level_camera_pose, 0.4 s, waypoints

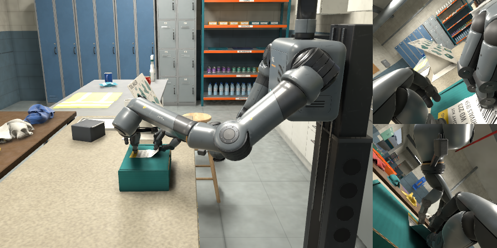R -104 438 1169, -64 71 30, -73 -68 5, 0, tips 17 39 123, 24 51 124, 6 52 123, -13 47 120. L -194 443 1198, -3 93 37, 14 37 -92, 29, tips 17 -25 123, 26 -71 124, 6 -70 124, -15 -71 121. Base. Camera 1325, 0 29 96, 100 0 0
R474610542436571530427432505000t500500500i500500500m500500500r500500500 L452611550497593537514537408029t500500500i500500500m500500500r500500500 B500500500

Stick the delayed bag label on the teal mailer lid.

Rt500499500i500501500m500501500r500500499 L452612550497593537515537408032t500503501i500501500m500499500
